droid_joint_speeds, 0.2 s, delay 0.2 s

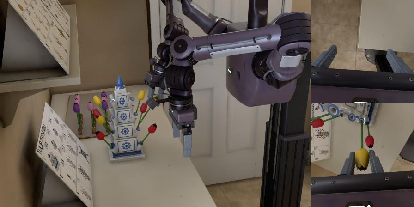R joints 133 22 -117 119 -62 12 76, 450 -53 268, 30 2 -95, -90 -32 -29, 30. L joints -25 130 29 109 -74 33 133, 444 336 298, 0 0 -100, 0 -100 0, 110. Torso joints 770. Base. Camera 703 1285 852, -18 -90 -40, -98 21 -5

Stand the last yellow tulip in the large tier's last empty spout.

[-0.13, 0.00, -0.10, -0.05, 0.07, -0.15, -0.07, 0.76, 0.00, 0.00, 0.00, 0.00, 0.00, 0.00, 0.00, 0.00, 0.000, 0.000, 0.000, 0.00]
